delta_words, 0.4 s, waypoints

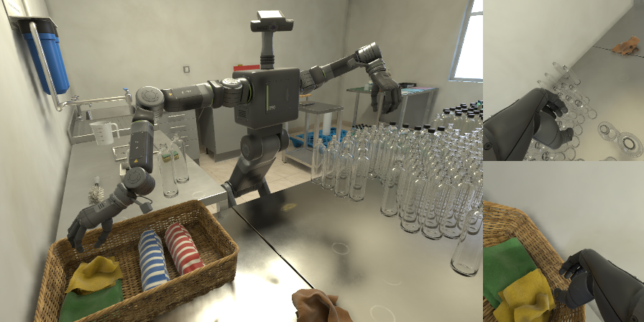R -449 476 580, -39 91 -11, -65 -36 -67, 27, tips 15 26 124, 21 68 126, 4 68 125, -12 69 122, -27 70 109. L 520 211 979, 0 100 0, -33 0 94, 31, tips 15 -24 124, 21 -70 125, 4 -70 125, -12 -71 121, -27 -72 110. Base. Camera 604, -2 38 93, 100 4 0

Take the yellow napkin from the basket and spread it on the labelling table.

R right 11 down 17 away 2 tipaway 15 ccw 24 tipright 3 open 1t501498500i500502500m500502500r500502500l500502500 L right 0 open 1t500500500i500501500r500500500l500500500 B500500500
